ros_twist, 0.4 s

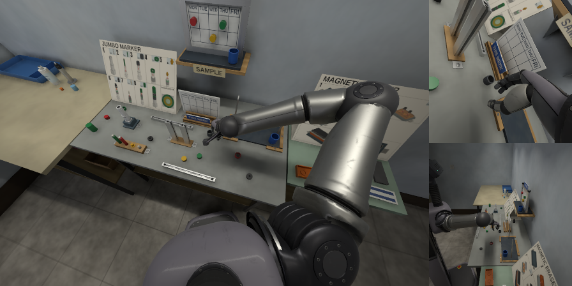R 468 -98 878, 0 -1 -100, 99 11 -1, 24, tips 12 21 105, 20 58 105, 5 58 105, -8 34 55. Base. Head -12 59. Camera 117 -16 1409, 50 -10 -86, -20 -98 0

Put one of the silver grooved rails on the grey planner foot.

twist: {linear: {x: -0.103, y: 0.190, z: -0.018}, angular: {x: 0.01, y: 0.01, z: -0.63}}
gripper: {position: 0.025}
thumb: {thumb_x: 0.000, thumb_y: 0.000, thumb_z: 0.000}
index: {index_x: 0.000, index_y: 0.000, index_z: 0.000}
middle: {middle_x: 0.000, middle_y: 0.000, middle_z: 0.000}
ring: {ring_x: 0.000, ring_y: 0.000, ring_z: 0.000}
cmd_vel: {linear: {x: 0.000, y: 0.000}, angular: {z: 0.000}}
head: {pan: 0.00, tilt: 0.00}
